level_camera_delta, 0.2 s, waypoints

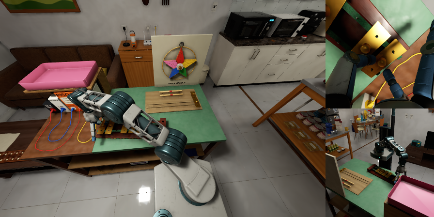R -421 642 404, -1 100 5, -100 -1 1, 29, tips 0 -24 158, 124 0 139, 0 24 157, -124 0 139. Base. Camera 726, 0 77 64, 100 0 0

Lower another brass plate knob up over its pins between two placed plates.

R620488543500501499501t500500500i500500500m500500500r499500500 B500500500
